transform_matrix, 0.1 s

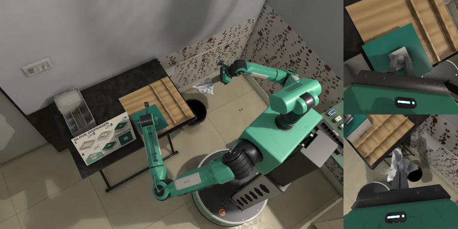R 532 -180 904, 42 40 -82, 68 -73 -1, 2. L 625 279 831, 30 -36 -88, -75 -66 1, 20. Base. Camera 67 758 2383, 28 -35 -89, -68 -73 6
right matrix: 0.603 0.679 0.418 0.532 0.550 -0.734 0.399 -0.180 0.578 -0.011 -0.816 0.904; gripper: 0.002
left matrix: 0.590 -0.749 0.301 0.625 -0.658 -0.662 -0.358 0.279 0.468 0.013 -0.884 0.831; gripper: 0.020
base: 0.000 0.000 0.000

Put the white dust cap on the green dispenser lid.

right matrix: 0.603 0.679 0.418 0.532 0.549 -0.734 0.399 -0.180 0.578 -0.011 -0.816 0.904; gripper: 0.003
left matrix: 0.594 -0.747 0.299 0.624 -0.660 -0.665 -0.349 0.281 0.459 0.010 -0.888 0.831; gripper: 0.000
